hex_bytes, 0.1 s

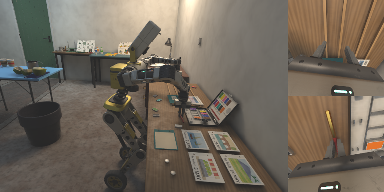R 291 583 1078, 1 100 0, 100 -1 3, 10. L 321 499 1575, 1 100 0, 98 -1 -20, 60. Base. Camera 596, 2 38 93, 100 -4 0

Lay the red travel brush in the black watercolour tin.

7FF8017997FE8017C9FFF800800800800800800752800800800
